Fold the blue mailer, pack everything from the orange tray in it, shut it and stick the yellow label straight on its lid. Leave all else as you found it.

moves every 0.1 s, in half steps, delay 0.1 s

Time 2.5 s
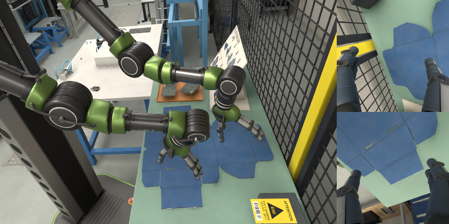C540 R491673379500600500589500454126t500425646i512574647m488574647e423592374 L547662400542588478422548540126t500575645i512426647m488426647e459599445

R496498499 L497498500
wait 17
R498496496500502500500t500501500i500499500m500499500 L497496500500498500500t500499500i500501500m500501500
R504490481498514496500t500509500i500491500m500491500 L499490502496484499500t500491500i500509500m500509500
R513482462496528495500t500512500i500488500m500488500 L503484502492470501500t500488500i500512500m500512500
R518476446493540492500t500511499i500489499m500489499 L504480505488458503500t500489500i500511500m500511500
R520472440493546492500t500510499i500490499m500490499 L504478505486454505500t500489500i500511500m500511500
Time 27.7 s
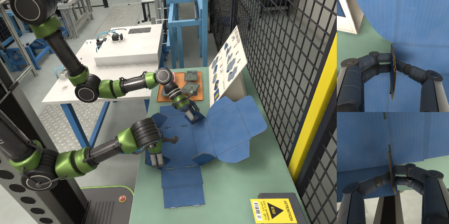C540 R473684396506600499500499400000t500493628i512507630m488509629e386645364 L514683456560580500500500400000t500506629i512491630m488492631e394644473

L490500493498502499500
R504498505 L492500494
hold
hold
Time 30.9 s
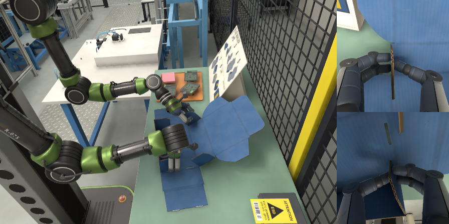C540 R485691396490599499500499400000t500494628i512507629m488512631e405640367 L510685456571570500500500400000t500505628i512490631m488491630e383645473

L521498495499502482500t500485489i500516489
hold
L504498498
hold
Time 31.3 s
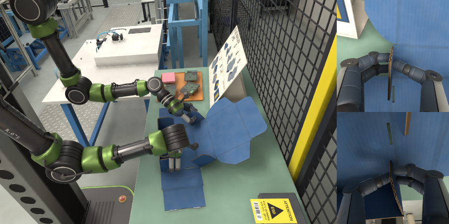C540 R485691396490599499500499400000t500494628i512507629m488511631e406640367 L513685455577564500500500400000t500505628i512490630m488492630e384645473

hold
R498510503t500514491 L497500498500500493500
R498516503 L492500497499500487500
R498518503 L485502497501500481500t500486490i500516488
L481502496501500478500
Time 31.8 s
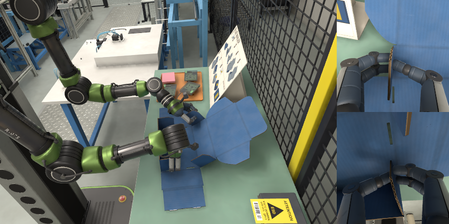C540 R485691396490599499500499400000t500494628i512507629m488511631e406640367 L513684455579561500500500400000t500505628i512490630m488492630e383645473

Rt500516487i500488493m500482490 L478502496501500478500
L475504497500502480500
L474506495499502484500
L474506495
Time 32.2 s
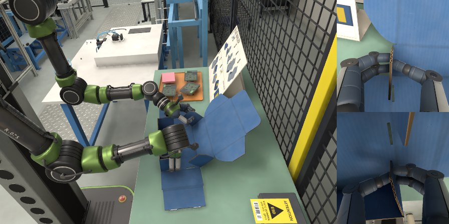C540 R485692397490599499500499400000t500494627i512508629m488511631e406640367 L511684455585553500500500400000t500505628i512490630m488492630e377645473

L471510496
L474510495
L478512496
hold
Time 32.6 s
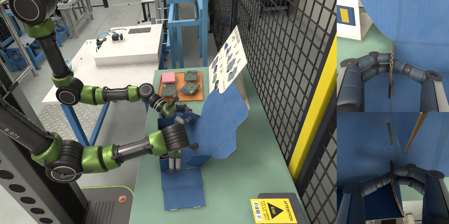C540 R485692397490599499501499400000t500495627i512508629m488512631e406640367 L507684455588548500500500400000t500506628i512491629m488492631e373646473

hold
hold
Lm500515490
hold
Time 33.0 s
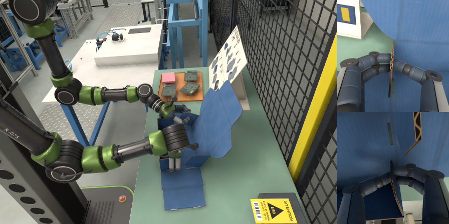C540 R485692397490599499501499400000t500495627i512508629m488512631e406640367 L506684455588548500500500400000t500506628i512491629m488492631e372645473

hold
R499514502502502497500 L486512495501500506500
R499514502503502492500 L481514496501500508500
R499514502503502490500 L475518497500502510500
R499514502504502488500 L472518497501502513500
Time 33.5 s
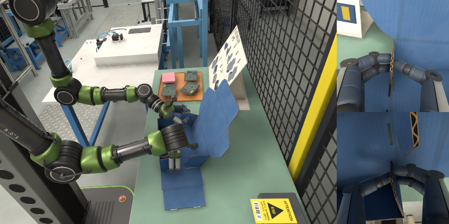C540 R485692397492600499501499400000t500495627i512508629m488512631e405640367 L505684455587549500501500400000t500506628i512491628m488492632e372645473

R499514502504502488500 L471520496499502514500
R499514502504502488500 L472522494500502517500
L474524495501502516500t500486490i500514492m500516488
L476524495499502514500
